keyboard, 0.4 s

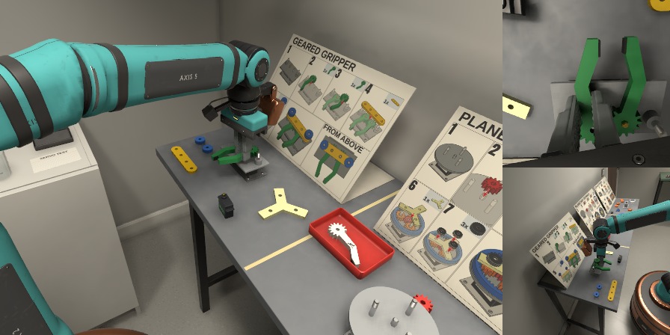R -6 493 702, 0 100 0, -69 0 72, 13. Camera 568, 2 61 79, 100 -3 0

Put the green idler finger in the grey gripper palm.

> f8 w1 x7
